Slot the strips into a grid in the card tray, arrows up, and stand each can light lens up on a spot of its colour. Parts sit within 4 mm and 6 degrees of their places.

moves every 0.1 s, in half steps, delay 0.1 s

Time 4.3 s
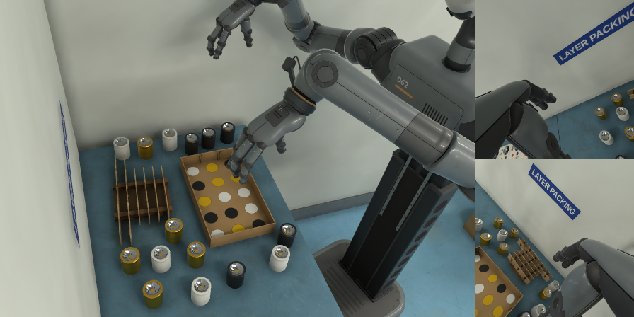C546 R512676527501600500416501445096t517487622i529606624m506607625r487540567e578692583 L526663409500600500584500554096t517513622i529394623m506393625r482393621e621636379

B512501560
R499498489 L501502488 B514501566
B514501564
R504498501 B513501558
B510501547
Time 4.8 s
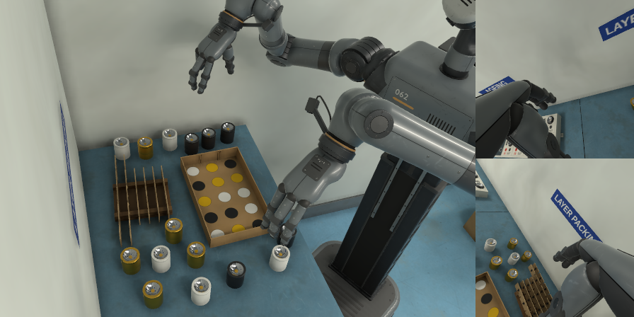C546 R501676484501600501432501426096t517487622i529606623m506607625r487540567e550692554 L544664372501600501568499573096t517513622i529394623m506393625r482393621e645636368

B507500531
L498498506 B503500513
R499498507
hold
R501500506
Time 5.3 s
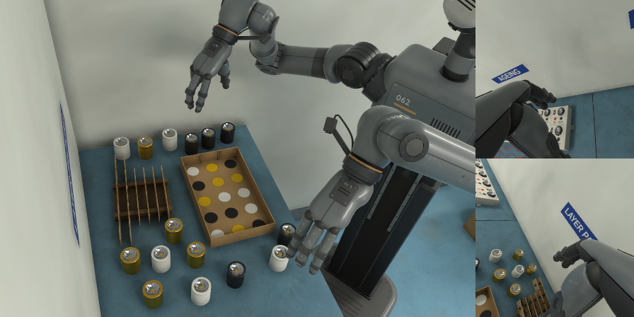C546 R499675475501600501437501423096t517487622i529606623m506607625r487540567e545692547 L549663366500600500564499577096t517513622i529394623m506393625r482393621e650636367

hold
hold
hold
hold
L500498503
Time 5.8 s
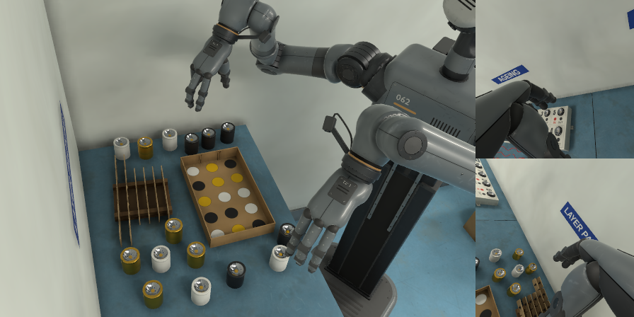C546 R500676475501600501437501423096t517487622i529606623m506607625r487540567e545692547 L549663366501600500564499577096t517513622i529394623m506393625r482393621e650636367

hold
R500502500t500502501i500498501m500498500 L500500500
R487516500500504500500t500507502i499493501m500492500e509496512
R473534502500508500500t500511502i499489501m500488500e519492525
R455556503499512502500t500510501i499488500m500488500e523500523
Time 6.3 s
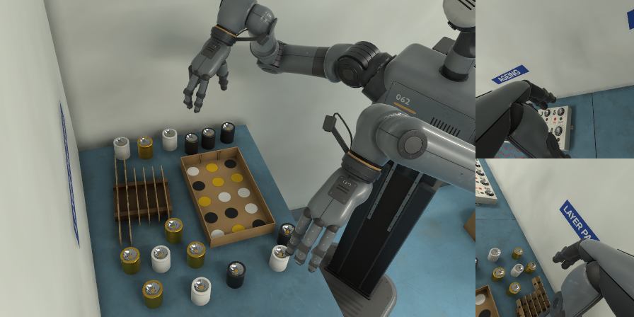C546 R498678475501600501435501424094t517491623i529601625m506602625r487540567e546692548 L549663366501600500564499577096t517513622i529394623m506393625r482393621e650636367

R439574506499514502500t500512500i499489500m500488500
R434586507499516502500t500510500i499488500m500488500e516528500
R432588505499518502500t500510500i499488500m500488500e512532491
R431590504500518503500t500512500i499488500m500488500
R431588504500518503500t500511500i499488500m500488500
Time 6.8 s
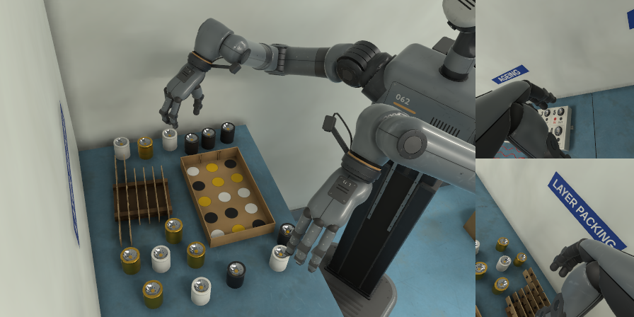C546 R479701476500600500424500435055t517509624i527580625m506581625r487540567e551697550 L549663366501600500564499577096t517513622i529394623m506393625r482393621e650636367

R434588504499518502500t500510500i499488500m500488500
R432588502499518502500t500509500i499488500m500488500
R431590504500518503500t500509500i499489500m500488500
R431588504499518504500t500510500i499494500m500495500
R432586502498518503500t500511500i500496500m500495500
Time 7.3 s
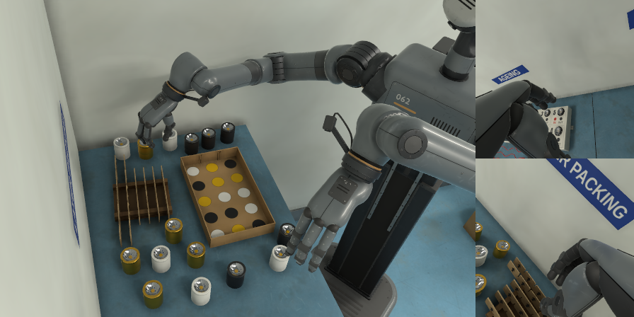C546 R461725478499600499414499449023t517524624i525563625m506564625r487540567e549701545 L549663366500600500564499577096t517513622i529394623m506393625r482393621e650636367

R432588502499518502500t500507499i500495499m500496499
R432588502500518503500t500501500i500498500m500498500
R435590502500518503500t500502499m500499499
R436592501500518503500t501512497i500495499m500495498r500501498
R438592502499518504500t500501500i500501500m500500501r500501500
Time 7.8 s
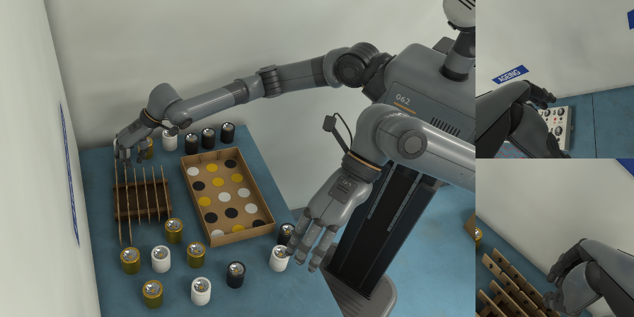C546 R442750479499600499407499464010t517533623i525560625m506560624r487540566e544707532 L549663366500600500564500577096t517513622i529394623m506393625r482393621e650636367

R443592501499518504500t500502499i500499499m500499500
R453588499500516503500t499496501i500503500m500503501r500500501
R468570498500514503500m500501500
R483552499500510503500i500502501
R494528498t500499501
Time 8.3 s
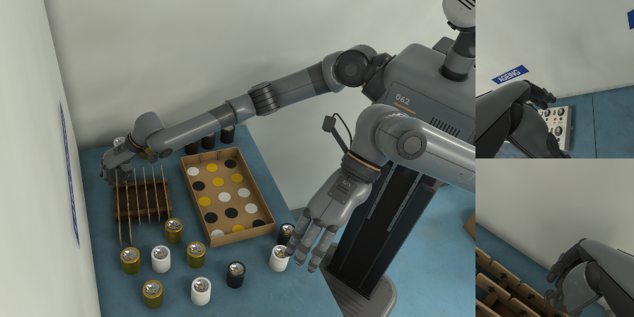C546 R431771479497600500403497477011t517533623i525561624m506561624r487541566e540709516 L549663366501600500564499577096t517513622i529394623m506393625r482393621e650636367

hold
hold
hold
R498514496
R496530492500502500500
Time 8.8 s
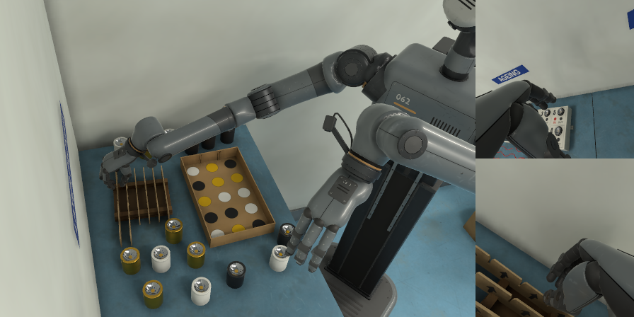C546 R431773479497600500403497477012t517533624i525561625m506561624r487541566e539710514 L549663366500600500564499577096t517513622i529394623m506393625r482393621e650636367

R496540492
R498542496
R501536498
R500526500
R500514500
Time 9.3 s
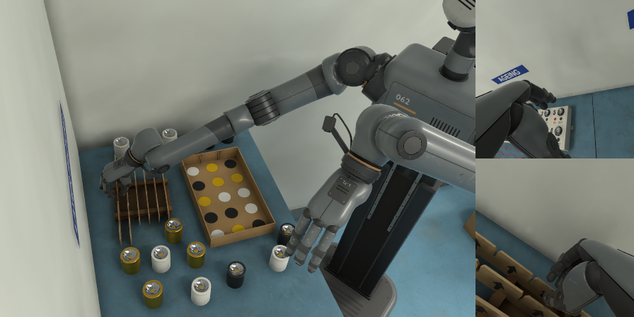C546 R430782478497600500402497478012t517533624i525561625m506561624r487541566e538709506 L549663366501600500564499577096t517513622i529394623m506393625r482393621e650636367

hold
hold
Rt500504500i500496500m500498500
Rt500506500i499494500m500495500
Rt500506500i499494500
Rt500506500i499493500m500495500
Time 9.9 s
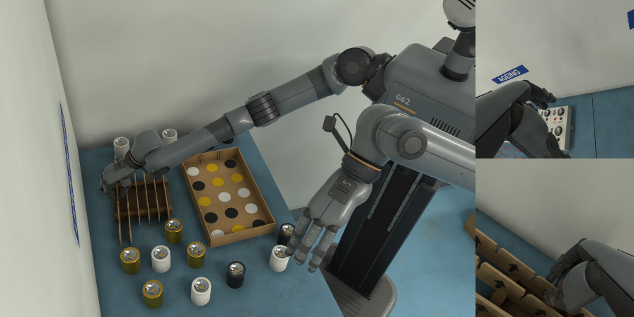C546 R430783478496600500402496478005t517536624i524557625m506558625r487541566e538709505 L549663366501600500564499577096t517513622i529394623m506393625r482393621e650636367

Rt500505500m500495500
Rt500500499i500498499m500495500
R502494501t501507498i500495498m500498499
R500476500t502514495i499493497m500497497r500500497
R500454500t502519493i499491497m500495496
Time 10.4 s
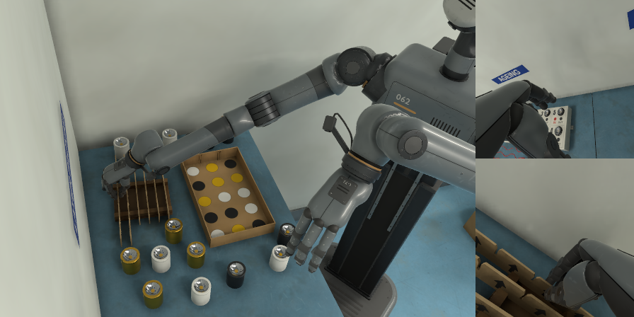C546 R430782478496600500402497478000t516537624i524554625m506554625r487541566e538709506 L549663366501600500564499577096t517513622i529394623m506393625r482393621e650636367

R500426500r500500497
R508410503i499490496m500493497r500500497
R538418507r500500497
R571438513499498502500r500500497
R594466516499496502500e563520598
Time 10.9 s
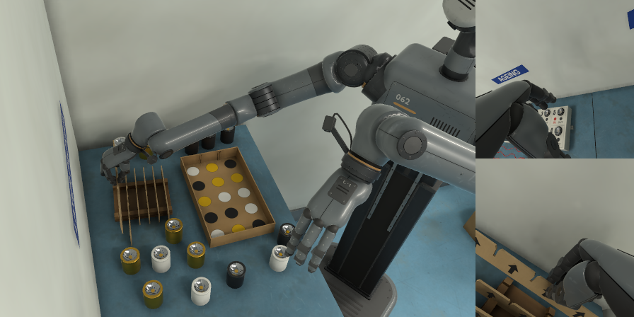C546 R436763479496600500403496478000t516540624i524554625m506554624r487541561e545712525 L549663366501600500564499577096t517513622i529394623m506393625r482393621e650636367

R604486516499494502500r500501497
R609500517499494502500
R610504515499494502500
R607506516499492502500r500501498
R607506516499492502500
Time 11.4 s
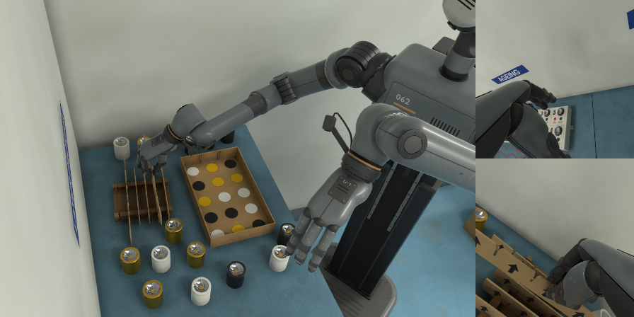C546 R464760483493600499404493473000t516540624i524554625m506554624r487542558e566716545 L549663366501600500564499577096t517513622i529394623m506393625r482393621e650636367

R609506517499494502500
R609504517499494502500
R610506515499494502500
R609510514499494502500
R601520513499494502500
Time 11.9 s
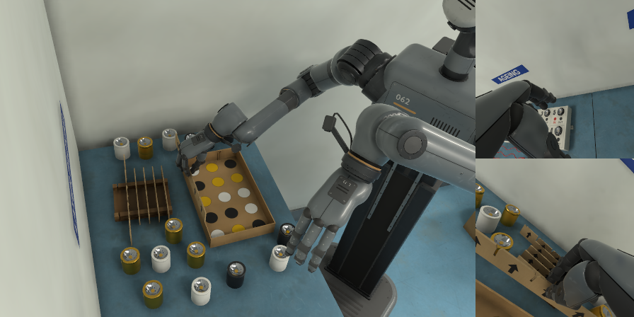C546 R490760487490600497406490468000t516540624i524554625m506554624r486543556e586716555 L549663366501600500564499577096t517513622i529394623m506393625r482393621e650636367

R589532514499494502500
R555540508e553490506
R523540503e520500498
R504526501e505504497
Re501502498
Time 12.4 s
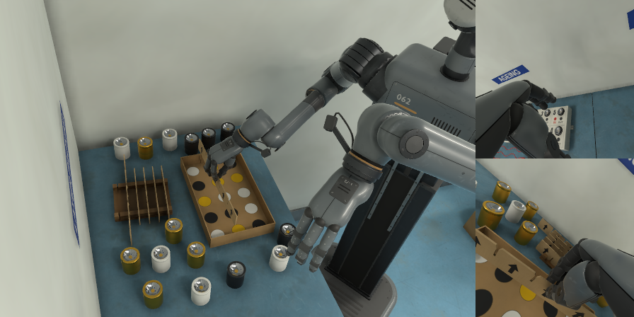C546 R509769489489599496407488465000t516540624i524554625m506554624r486543556e605714558 L549663366500600500564499577096t517513622i529394623m506393625r482393621e650636367

hold
hold
hold
hold
R499506494500502497500
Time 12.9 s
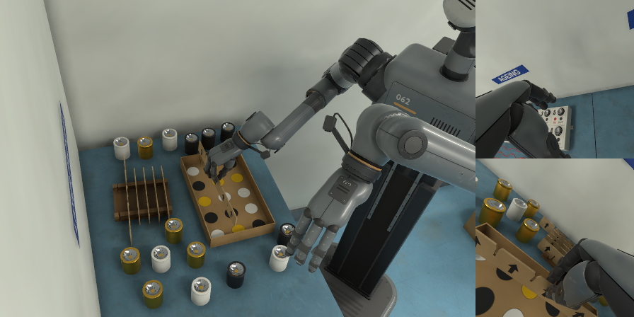C546 R509769489489599496407489465000t516540624i524554625m506554624r486543556e604714558 L549663366500600500564499577096t517513622i529394623m506393625r482393621e650636367

R500510490501504496500 L500500500
R501510488502504497500
R500508490501504498500
R499508494
R501512498t503516494m500493496
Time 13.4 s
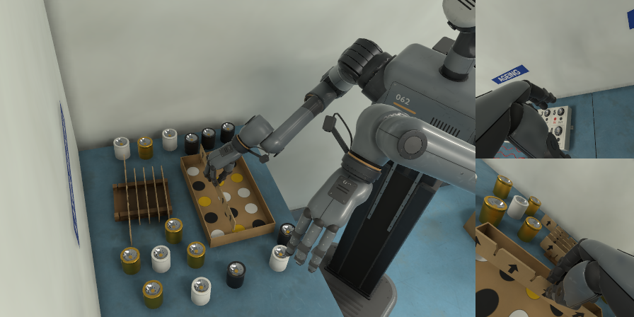C546 R509772487492600497406491467000t516540624i524554625m506554624r486543556e603717555 L549663366501600500564499577096t517513622i529394623m506393625r482393621e650636367

R500518500
R500520500
R500512500
hold
hold
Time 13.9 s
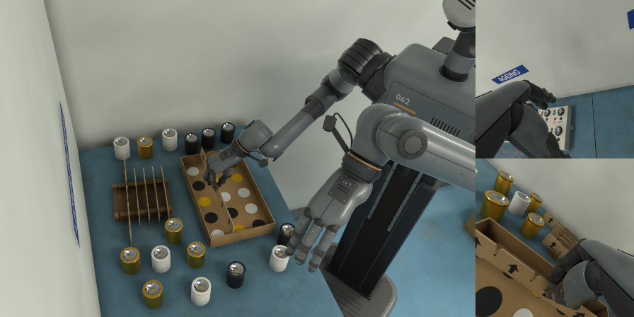C546 R509775487492600497406491468000t517540624i524554625m506554624r486543556e604718554 L549663366501600500564499577096t517513622i529394623m506393625r482393621e650636367

R502510501
R500522500501500498500
R500530500
R500532500
R500530500
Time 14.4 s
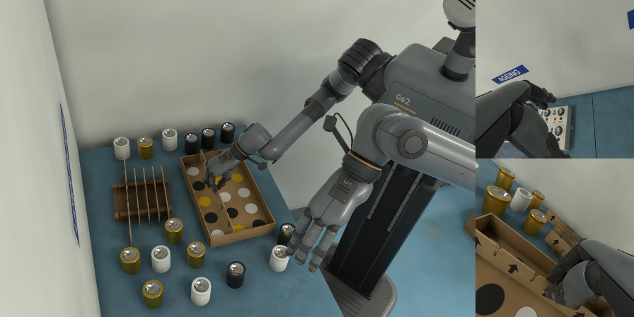C546 R509780487492600498406492467000t517540624i524554625m506554624r486543556e604719552 L549663366501600500564499577096t517513622i529394623m506393625r482393621e650636367

R500524500
R502514501
hold
hold
hold
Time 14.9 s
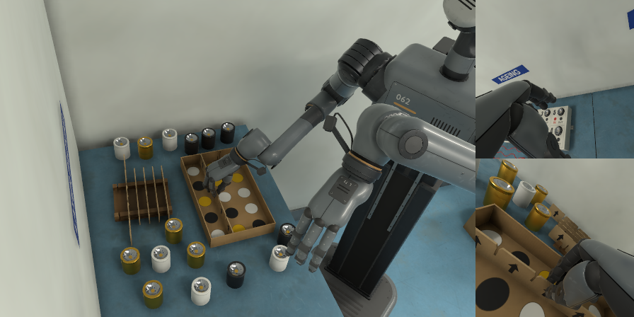C546 R509784487492600497406491467000t517540624i524554625m506554624r486543556e604720551 L549663366500600500564499577096t517513622i529394623m506393625r482393621e650636367

Rt502512496i499492497m500495498
Rt501504499i500497499m500498499
Rt500499500i500501500m500501500
Rt500499500i500501500m500501500
Rt500498500i500502500m500502500
Rt500498500i500502500m500502500
Rt500494500i501507500m500506500r500499502
Ri501506499m500505500r500499505
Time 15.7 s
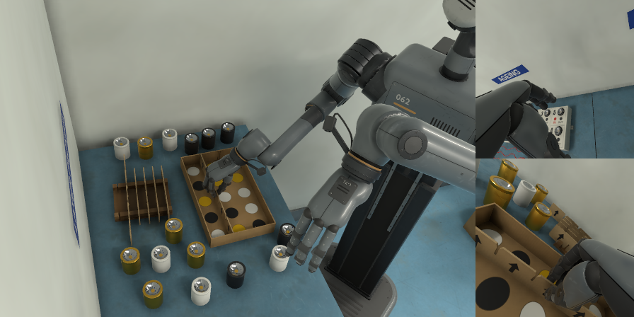C546 R509785487492600498406492468004t516537624i524557625m506557624r486543556e604720551 L549663366501600500564499577096t517513622i529394623m506393625r482393621e650636367

Rt500497499i500504499m500503500r500499505
Rt500499500r500499505
R500496500r500499505
R500478500r500499505
R498456499
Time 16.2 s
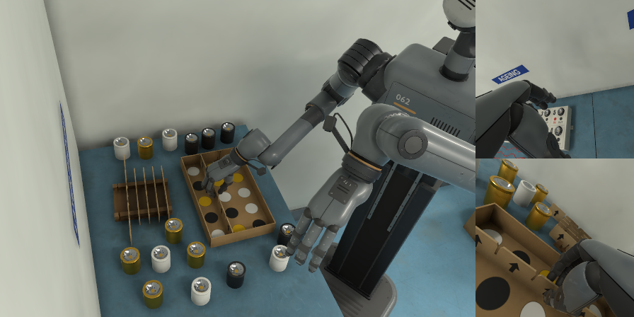C546 R509784487492600498406492468012t516532624i525562624m506561624r487541563e604720551 L549663366501600500564499577096t517513622i529394623m506393625r482393621e650636367

R494432498500502500500
R483418499
R451436495498502499500
R417464489500504497500
R399488487501506498500e405512476
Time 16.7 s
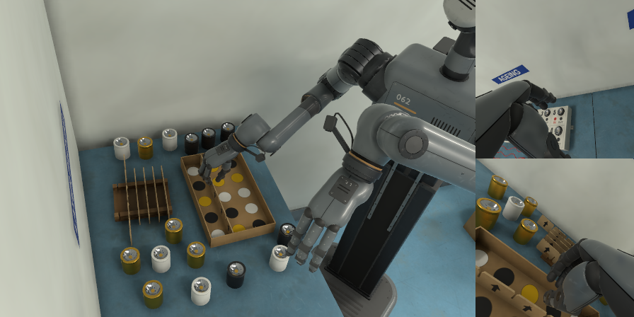C546 R502768486493600497405492469012t516532624i525562624m506561624r487540567e594719553 L549663366500600500564500577096t517513622i529394623m506393625r482393621e650636367

R394502486501506498500
R396508487501506498500
R399506487501506498500
R400506488
R399508487500504500500
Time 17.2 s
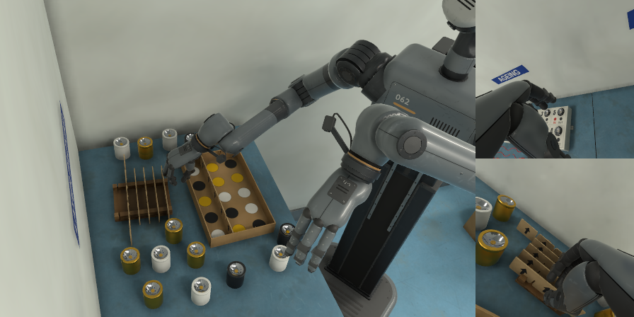C546 R473768483495600499403495474012t516532624i525562624m506561624r487540567e569720542 L549663366500600500564500577096t517513622i529394623m506393625r482393621e650636367

R399510487500506500500
R399510487501506498500
R404510486
R411508486500504500500
R433506491
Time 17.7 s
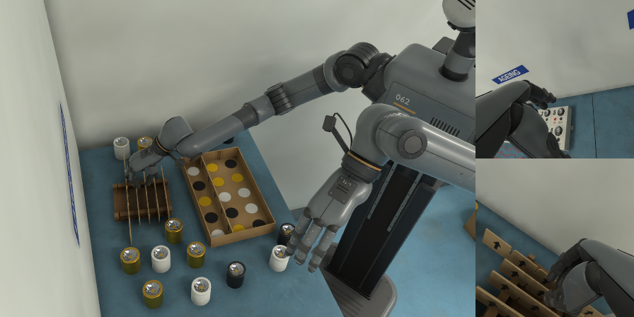C546 R448771480497600499402497478012t516532624i525562624m506561624r487540567e553717528 L549663366500600500564500577096t517513622i529394623m506393625r482393621e650636367

R457504494
R480504497
hold
R502500501
hold
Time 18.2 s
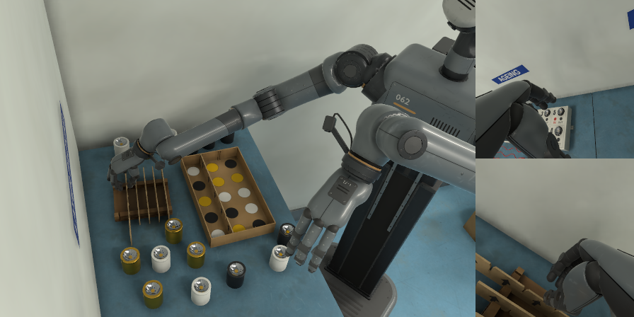C546 R437771478497600499402497479012t516532624i525562624m506561624r487540567e545714519 L549663366501600500564499577096t517513622i529394623m506393625r482393621e650636367

hold
hold
R500516503
R501532506500498500500
R501542506
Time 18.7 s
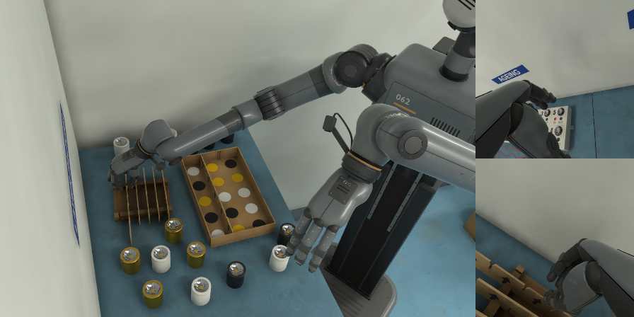C546 R437775479497600499402497479012t516532624i525562624m506561624r487540567e545714518 L549663366501600500564499577096t517513622i529394623m506393625r482393621e650636367

R501544506500498500500
R502536501
R503528500
R502514501
hold
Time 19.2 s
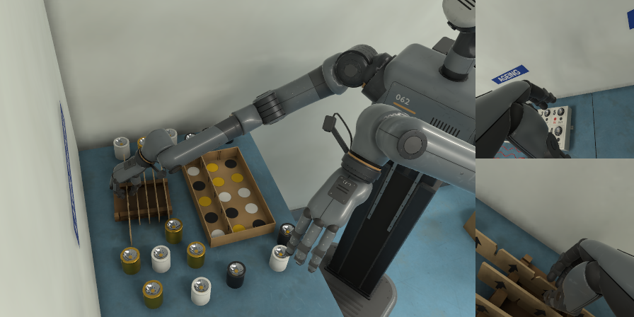C546 R438783479497600499402497478012t516532624i525562624m506561624r487540567e545715515 L549663366501600500564499577096t517513622i529394623m506393625r482393621e650636367

hold
R500500500
hold
Rt501506499i500496500m500496500
hold
Rt500505500i500496500m500496500
Rt500503500i500496500m500496500
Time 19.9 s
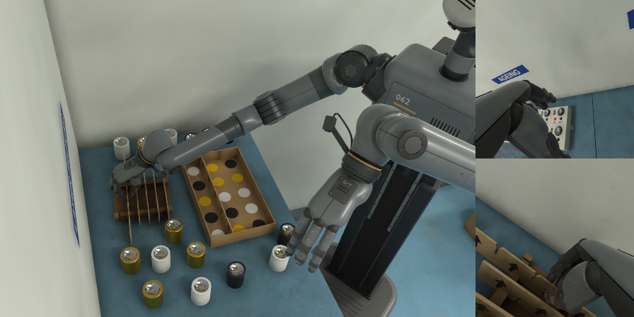C546 R438783480497600499402497478004t517537623i524558624m506557624r487540567e545715515 L549663366501600500564499577096t517513622i529394623m506393625r482393621e650636367

Rt500503500i500496500m500496500
Rt500504500i500495500m500495500
Rt500499500m500499500
Rt501506498i500498499m500498499r500500499
Rt502512495i500496498m500496497r500500497
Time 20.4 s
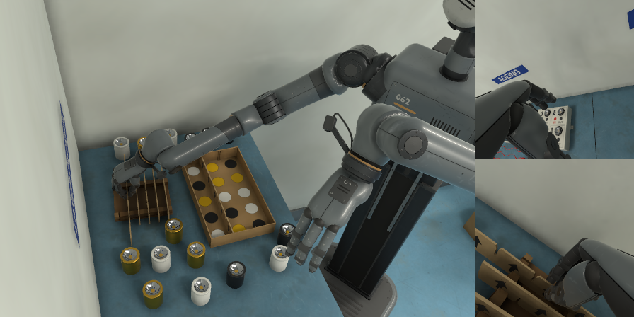C546 R438783480497600499402496478000t517537624i524554625m506555625r487540567e545715515 L549663366501600500564499577096t517513622i529394623m506393625r482393621e650636367

Rt502517493i500495497m500494496
R500498500t502515494i500494497r500500497
R500496500i499493497m500493497r500500497
R500484500r500500497
R500466500r500500497
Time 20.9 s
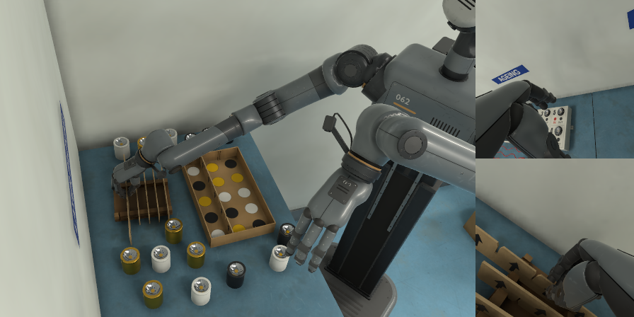C546 R438783480497600499402497478000t517540623i524555624m506555624r487540562e545715515 L549663366501600500564499577096t517513622i529394623m506393625r482393621e650636367

R500442500t502513495r500500497
R502418501
R519412505r500501498
R551424510500498500500e530498569
R580448515499496502500e551506581
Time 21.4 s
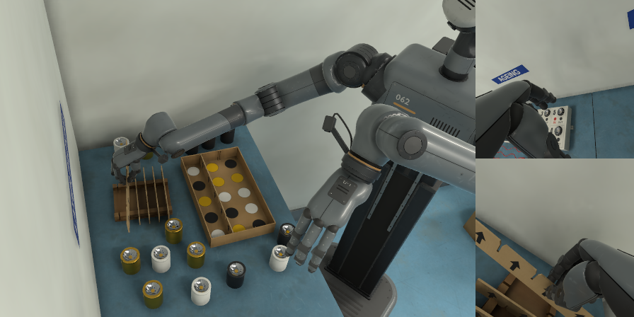C546 R443763480496600499403496478000t517540623i524555624m506554624r487541558e548714528 L549663366501600500564499577096t517513622i529394623m506393625r482393621e650636367

R596476517499496502500r500501499
R606494517499496502500
R607502516499496502500
R607504516499496502500
R606504517499496502500
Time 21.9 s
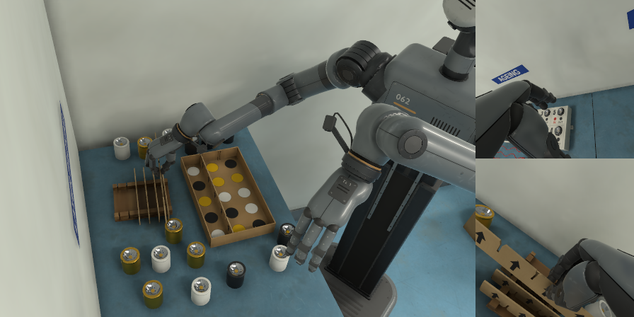C546 R470759485493600498404493474000t517540623i524555624m506554624r487542557e569718545 L549663366501600500564499577096t517513622i529394623m506393625r482393621e650636367

R608506518500494500500
R609506517500494500500
R609506517499496502500
R607506516499496502500e597482535
R607506516499494502500
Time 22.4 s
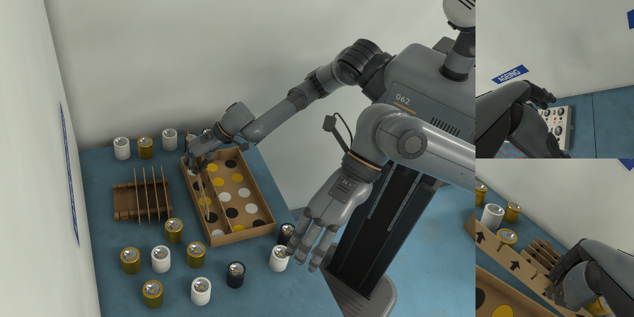C546 R499760489491600497405491470000t517540623i524555624m506554624r487542557e595716556 L549663366501600500564499577096t517513622i529394623m506393625r482393621e650636367

R607506516499494502500
R602512516499496502500
R593526514500496500500
R571536510500496500500
R538540504
